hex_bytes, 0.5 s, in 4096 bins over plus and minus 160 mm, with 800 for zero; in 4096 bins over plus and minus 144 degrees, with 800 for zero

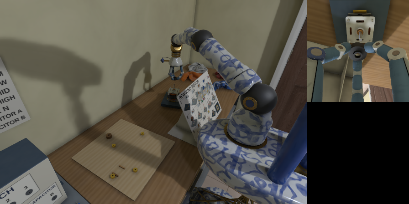R 147 480 1091, 1 100 0, 72 -1 69, 26, tips 0 -22 146, 18 10 146, -19 10 146. Base. Camera 681, 0 53 85, 100 0 0

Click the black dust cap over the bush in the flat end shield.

8248318A2800800800EAF8008008008008008008048107F8800800800
